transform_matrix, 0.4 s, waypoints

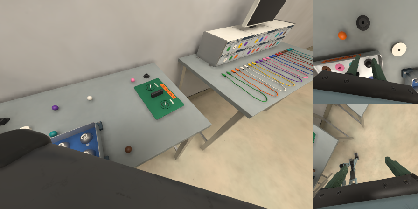R 410 -402 1150, 0 0 -100, 0 -100 0, 110. L 174 783 899, 0 0 -100, 24 -97 0, 35. Base. Camera 194 19 1288, 61 15 -78, 25 -97 0
right matrix: 1.000 0.000 0.001 0.410 0.000 -1.000 0.000 -0.402 0.001 0.000 -1.000 1.150; gripper: 0.110
left matrix: 0.971 0.237 0.001 0.174 0.237 -0.971 -0.002 0.783 0.001 0.002 -1.000 0.899; gripper: 0.035
base: 0.000 0.000 0.000

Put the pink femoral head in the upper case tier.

right matrix: 1.000 0.000 0.000 0.409 0.000 -1.000 0.000 -0.402 0.000 0.000 -1.000 1.150
left matrix: 0.971 0.238 0.001 0.174 0.238 -0.971 -0.002 0.783 0.000 0.002 -1.000 0.899
base: 0.075 0.024 0.053
